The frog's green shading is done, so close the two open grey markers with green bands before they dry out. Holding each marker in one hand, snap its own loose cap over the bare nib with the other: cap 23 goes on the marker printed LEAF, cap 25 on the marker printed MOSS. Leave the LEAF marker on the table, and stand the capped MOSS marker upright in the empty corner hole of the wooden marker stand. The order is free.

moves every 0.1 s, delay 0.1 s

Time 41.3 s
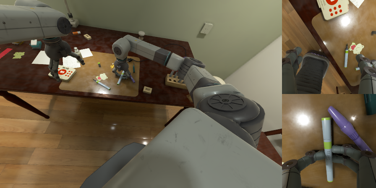C556 R484645376499600500598500479011t500485629i512513630m488513630e573582344 L424605346500600500556500583123t500571646i512431647m488431647e413522252

R500492499t500498500i500502500m500502500 L505503500t500492500i500511500m500511500e506504504
R500484499t500498500i500502500m500502500e498498500 L506504501t500494500i500511500m500511500e507504506
R501474503500497500500t500498500i500503500m500503500 L506505501501499500500t500495500i500511500m500511500
R501473507500493500500 L507508501t500494499i500511499m500511499
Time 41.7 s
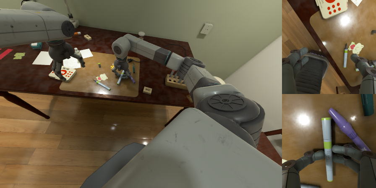C556 R484643377499600500598500479015t500482629i512515630m488515630e573581344 L426607347500600500556500583097t500559646i512445647m488445647e415523253

R500477514500488500500m500502500 L508507502t500493499i500511494m500511495
R501486518500484500500i500501501 L510508503t500492499i500512489m500512490
R501489520500482500500t500500501i500501501 L510509503t500491499i500513485m500513485
R501490521500481500500 L511509503t500491496i500511489m500511488
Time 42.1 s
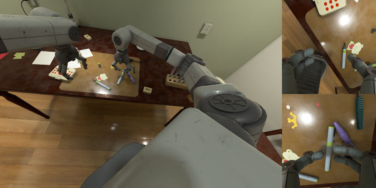C556 R484634383500600499600500495019t500481629i512517630m488517630e571578346 L429611348500600501556500583074t500551645i512461641m488460642e417525255

R500491520500482500500 L510509503501499500500t500491492i500511494m500510493
R500490521501482500500m500501501 L510509503t500490489i500510498m500510498
R501490521501482500500 L510509502t500488488i500505500m500505500
R501490521501482501500 L511509502t500490491i500505500m500505500
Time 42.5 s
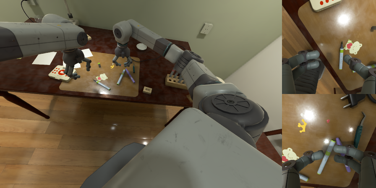C556 R485631392500600499597500523019t500481630i512517631m488517630e567576347 L434616351500600501555499584048t500539638i512474631m488474631e420529258

R501490520500481501500 L510509503t500492495m500504500
R501491519500482500500 L510509503500499500500t500494499m500503500
R501491519501482500500 L510509502t500495500
R501492517501482500500 L510509502e514510507
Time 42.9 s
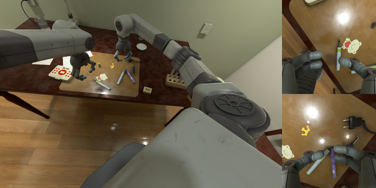C556 R485627402500600499587501549020t500481630i512517631m488518631e563573349 L439621352500600501554499584031t500527629i512479631m488479631e423533260

R500493513501482500500 L510509502501500500500t500496499i500502499m500501499
R500495508500482500500 L511508503t500498500i500501500m500501500
R500496504500482500500 L510509503
R500497503501482500500 L510509503501499500500t500498499i500502499m500503499
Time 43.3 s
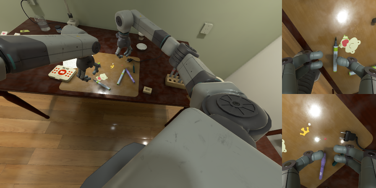C556 R485625408500600499571501571020t500481630i512517631m488518631e559570350 L443625354500600501554499584026t500523629i512480630m488480630e427535262

R500497503501482500500 L509508502t500499500i500499500m500499500
R500497502500482500500 L508506501m500499500
R500497502500482500500 L507505501
R500497502500482500500 L506505500
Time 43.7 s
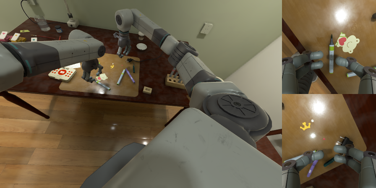C556 R485624410500600499549501587020t500481630i512517631m488518631e558569350 L447629356500600502553499585025t500522629i512480630m488480630e431539264

R500497503500482500500 L504504500
R500497503501484500500 L503502500
R500497501501488500500 L503500499
R500498500500492500500
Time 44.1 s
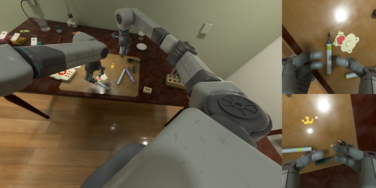C556 R485624412500600499524500597020t500481630i512517631m488518631e556568350 L449632357500600502553498585025t500522629i512479630m488480630e433542265

R500498499 L500499498
hold
hold
hold
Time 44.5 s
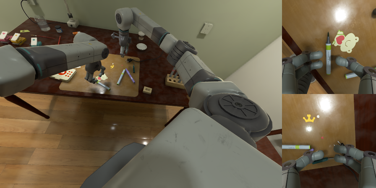C556 R485624412501600499517501599020t500481630i512517631m488518631e556568350 L449632357500600502553498585025t500522629i512479630m488480630e433542265

hold
hold
L500497497
hold
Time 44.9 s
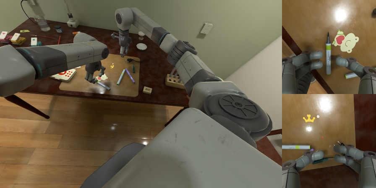C556 R485624412500600499517501599020t500481630i512517631m488518631e556568350 L449632357500600502553498585025t500522629i512479630m488480630e433542265

hold
hold
Rt500498502i500503502m500502502
Rt500486511i500514511m500514511
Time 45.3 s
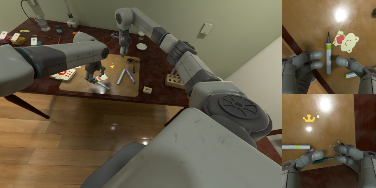C556 R485624412500600499517501599020t500481630i512517631m488518631e556568350 L449632357500600502553498585025t500522629i512479630m488480630e433542265

Rt500469517i500534517m500534517
Rt500455514i500543514m500543514
Rt500458505i500538505m500538505
Rt500475500i500522500
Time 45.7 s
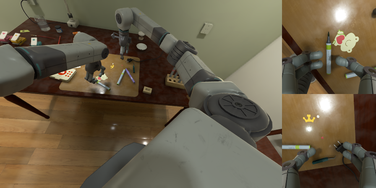C556 R485624412500600499517501599079t500452647i512548648m488548648e556568350 L449632357500600502553498585025t500522629i512479630m488480630e433542265

Rt500487498i500514498m500513498
hold
Rt500498499m500504499
L500501498
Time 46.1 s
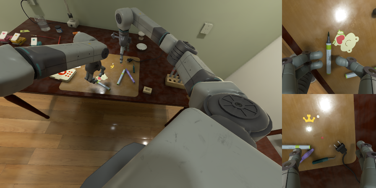C556 R485624412500600499517501599126t500425646i512573647m488573647e556568350 L449632357500600502553498585025t500522629i512479630m488480630e433542265

L500507497e508509504
L500515497500499500500e508516503
L500521498e506525503
L500523498500500500500e505529502
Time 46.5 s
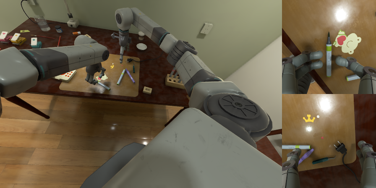C556 R485624412500600499517501599126t500425646i512574647m488574647e556568350 L449636357500600502553499585025t500522629i512479630m488480630e434544266

L500519498e504526501
L500513498e504521500
L500507497e504516500
L500502497e504512500
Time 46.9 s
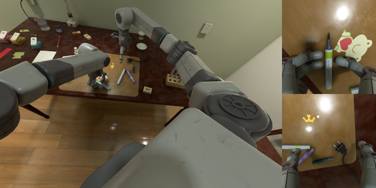C556 R485624412501600499517501599126t500425646i512574647m488574647e556568350 L450645357500600501553499585025t500522629i512479630m488480630e434553265

L500501497e505509501
Li500500501m500499501
Lt500499501
Lm500499502
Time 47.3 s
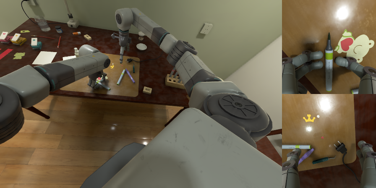C556 R485624412500600499517501599126t500425646i512574647m488574647e556568350 L449646357500600502553499585025t500522629i512480630m488480629e434555266

Rt500505500i500494500m500494500 Lt500495501i500504501m500504501
Rt500511500i500488500m500489500
Rt500511500i500489500m500488500 Li500504501m500504501
Rt500510499i500489499m500489499 Lt500497501i500504501m500504501
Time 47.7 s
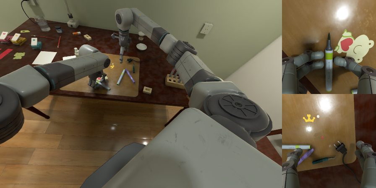C556 R485624412501600499517501599121t500430646i512568647m488568647e556568350 L449646357500600502553499585018t500518629i512483630m488483630e434555266

Rt500507500i500489500m500489500 Li500504501m500504501
Rt500506500i500489500m500489500 Lt500502501i500502501m500504501
Rt500506500i500488500m500488500 Lt500500499i500501499m500501500
Rt500506500i500489500m500488500 Lt500496497i500503498m500502498
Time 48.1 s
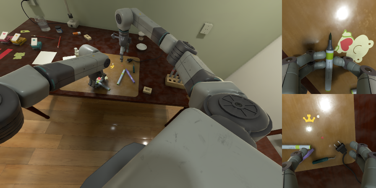C556 R485624412500600499517501599093t500442646i512552647m488552647e556568351 L449646357500600502553499585013t500517630i512487631m488487630e434555266

Rt500507500i500489500m500488500 Lt500491495i500505497m500504497
Rt500508500i500488500m500488500 Li500506498
Rt500509500i500488500m500488500 Lt500492496i500506498m500506498
Rt500509500i500488500m500488500 Li500507498
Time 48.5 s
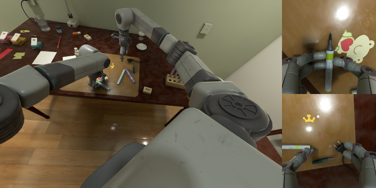C556 R485624412500600499517501599074t500449646i512541647m488539647e556568350 L449646357500600502553499585010t500515628i512487629m488487629e434555266

Rt500509500i500488500m500488500
Rt500509500i500488500m500488500
Rt500511500i500494500m500495500
Rt500512500i500494500m500495500
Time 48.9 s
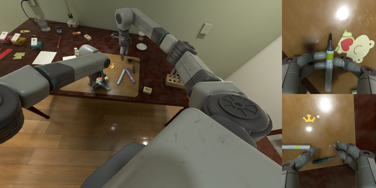C556 R485624412500600499517501599049t500460646i512526647m488525647e556568350 L449646357500600502553499585010t500515628i512488629m488488629e434555266

Rt500513500
Rt500503500i500498500m500498500
Rt500505498i500495499m500495499
Rt500504500i500499500m500499500
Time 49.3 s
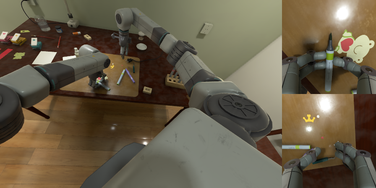C556 R485624412500600499517501599031t500473646i512521647m488521647e556568350 L449646357500600502553499585010t500515628i512488629m488488629e434555266

Rt500505499i500497499m500498499
Rt500509498i500494498m500495498
Rt500501500i500501500m500501500 L500496498
Rt500500501m500503501 L500489497e503493501
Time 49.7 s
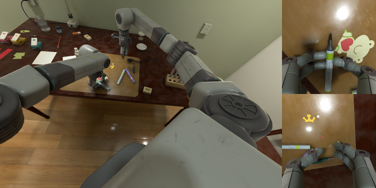C556 R485624412500600499517501599022t500478645i512518646m488518646e556568350 L449646357500600502553499585010t500515628i512488629m488488629e434555266

L500481497501503499500
L500476497503507498500e485488496
L500478497505511496500e478492493
L499484497506514495500
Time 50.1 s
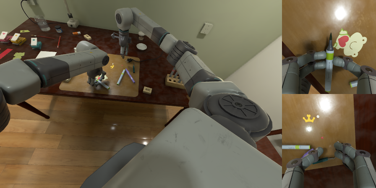C556 R485624412500600499517501599025t500478646i512520646m488520647e556568350 L450639357501600504557496582010t500515628i512488630m488488630e430548264

L499487497507516495500
L500489497508516495500
L500489497508516495500
L500490497509515495500
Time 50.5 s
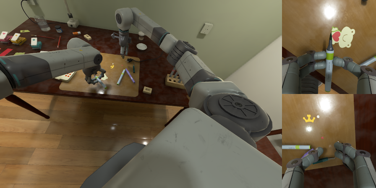C556 R485624412500600499517501599025t500478646i512520646m488520647e556568350 L450634357510599513573484566010t500515628i512488630m488488630e419545260

L500490497510514495500
L500489497511513494500
L499490496511513494500
L499491496511513494500
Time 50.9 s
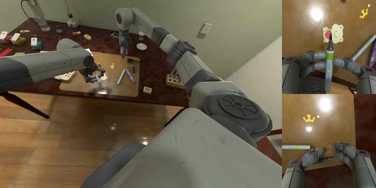C556 R485624412500600499517501599025t500478646i512520646m488520647e556568350 L450630356521595524584470545010t500515628i512488630m488488630e409544254

L500491497513513494500e481507486
L500491497514512494500
L500491497514510495500
L499492497514510495500
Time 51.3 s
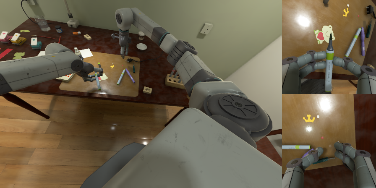C556 R485624412500600499517501599025t500478646i512520646m488520647e556568350 L450626356534587536587457522010t500515628i512488630m488488630e400546247

L500493496515510495500
L500493496515509495500
R497498497501498500500 L500493497516508496500
R491498495501496500500 L500493497516507497500
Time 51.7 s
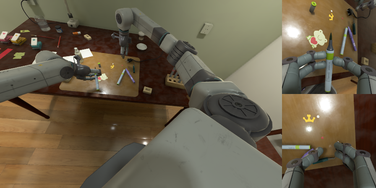C556 R485624412500600499517501599025t500478646i512520646m488520647e556568350 L450623355546575548586448499010t500515628i512488630m488488630e392551240

R481499491501492501500 L501495496517506497500
R469500487502488501500 L500495497517505497500e492518487
R461501484503485500500 L500496497518505498500t500493497i500507496m500507497
R457501482503484500500 L501496497518504499500
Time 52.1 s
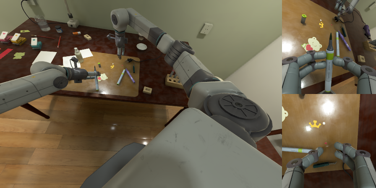C556 R477624409499600501505499600025t500478646i512520646m488520647e552568350 L450621355553559560583448478010t500515628i512488630m488488630e387558233

R457501482503483500500 L501497497518503500500
R456501482503483501500 L502496497519502501500
R458501483503483501500 L502497496518501501500
R460501483503484501500 L503498496518501501500
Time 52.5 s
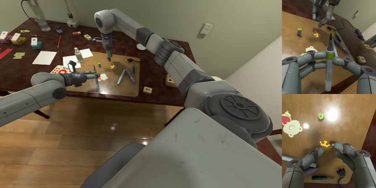C556 R458626402499600505480495598025t500478646i512520646m488520647e540568349 L451619355557541571581457460010t500515629i512488630m488488630e385565227

R466500485502487501500 L505498496518500502500e506550481
R477500489501491500500 L504498495518498503500e512561476
R487499494501494500500 L504501495518497504500e518556478
R495497497 L504498497518497504500e521546483
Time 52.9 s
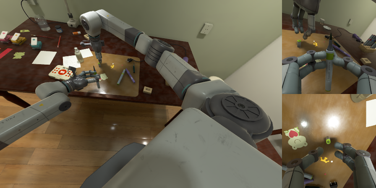C556 R444627396497600507461492592025t500478646i512520646m488520647e529568346 L451619354555524580583472451010t500515629i512488630m488488630e387585218

L503501497517496505500e523541486
L503502498516495505500
L502501498514495505500
L501501498510496503500
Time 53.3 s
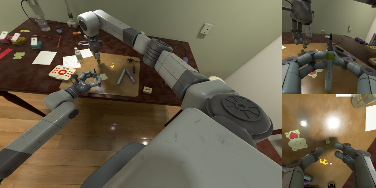C556 R442627396496600508459491591025t500478646i512520646m488520647e528568346 L452619354548505587587494452010t500515629i512488630m488488630e400607209

L501500498505498502500
L500499499502499501500
hold
hold
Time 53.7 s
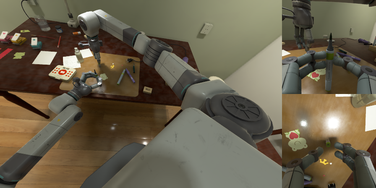C556 R442627396496600508459491591025t500478646i512520646m488520647e528568346 L452620354546500589589500454010t500515629i512488630m488488630e402610208

hold
hold
hold
R501498499 L502497499
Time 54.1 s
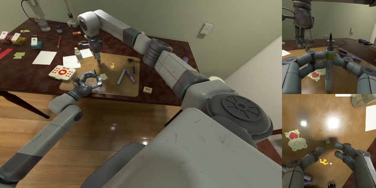C556 R442627396496600508459491591025t500478646i512520646m488520647e528568346 L452620354546500589589500454010t500515629i512488630m488488630e402610208

hold
hold
R501498498 L501499499
hold
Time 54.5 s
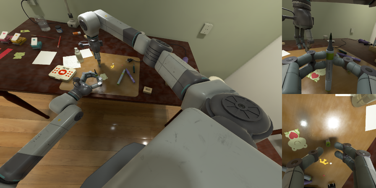C556 R442627396496600508459491591025t500478646i512520646m488520647e528568346 L452620354546500589589500454010t500515629i512488630m488488630e403610208

hold
R501500499500498500500 L500499499
R501502499500495500500 L500501499
R501505498501490500500 L500505499501501500500
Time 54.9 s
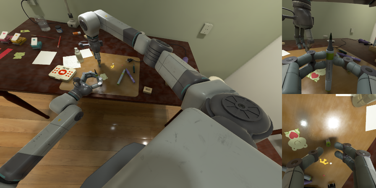C556 R443627396496600508458492590025t500478646i512520646m488520647e528568346 L452620354546500589589500454010t500515629i512488630m488488630e403610209

R501508498501487500500 L500507499502501500500
R501511499500488500500 L500505499
R501512499500492500500 L501502499
R501512498500496500500
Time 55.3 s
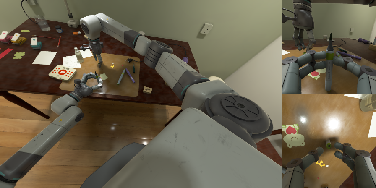C556 R443631396495600507444491583025t500478646i512520646m488520647e529569346 L452623354546499589589500454010t500515629i512488630m488488630e402609210

R500510498 L500499498
R500507498
R501504499
hold
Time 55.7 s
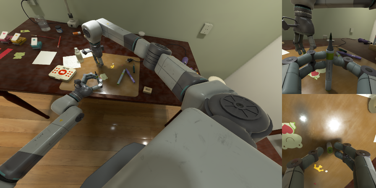C556 R443636396495600507441491580025t500478646i512520646m488520647e528571345 L452623354547499589589500453010t500515629i512488630m488488630e402609210

hold
R500498498
hold
Rt500503500i500498500m500497500
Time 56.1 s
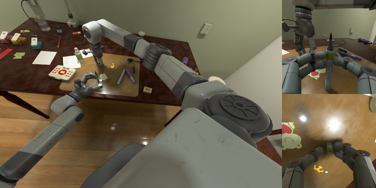C556 R443637396495600507441491581025t500478646i512520646m488520647e528572345 L452623354547499589589500453010t500515629i512488630m488488630e402609210

Rt500506500i500496500m500495500
Ri500496500m500495500
Rt500506500i500496500m500495500
Rt500506500i500496500m500495500
